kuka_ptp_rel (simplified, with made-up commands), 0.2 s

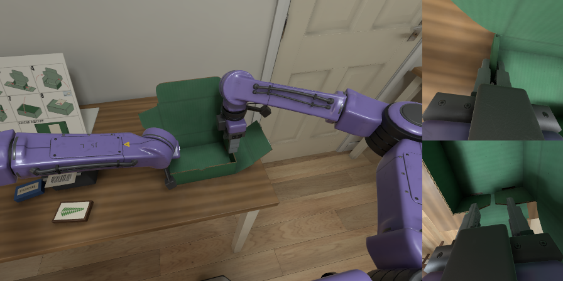R joints 97 42 84 97 -52 -106 -2, 519 -162 78, 0 0 -100, 100 0 0, 49. L joints 107 26 65 111 -96 -80 115, 537 48 55, 57 1 -82, -2 -100 -2, 13. Torso joints 658. Base. Camera 123 -16 571, 64 -13 -76, -21 -98 0

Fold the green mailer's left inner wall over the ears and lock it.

R: PTP_REL {A1 0.05, A2 -0.01, A3 -0.03, A4 0.01, A5 0.03, A6 0.00, A7 0.01}
R: GRIP(50.1)
L: PTP_REL {A1 -0.34, A2 0.01, A3 -0.17, A4 -0.14, A5 -0.45, A6 0.23, A7 0.74}
L: GRIP(22.9)
